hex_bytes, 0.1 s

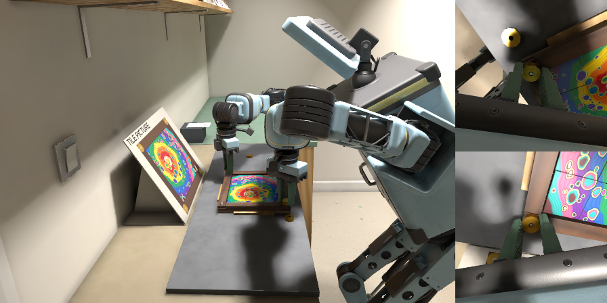R -22 502 1253, 0 100 0, 35 0 -94, 24. L 148 502 988, 0 100 0, -71 0 70, 24. Base. Camera 558, -2 33 94, 100 5 0

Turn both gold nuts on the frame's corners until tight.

7FC7FB8007FE80097EE388008008007FE80097FE38800800800
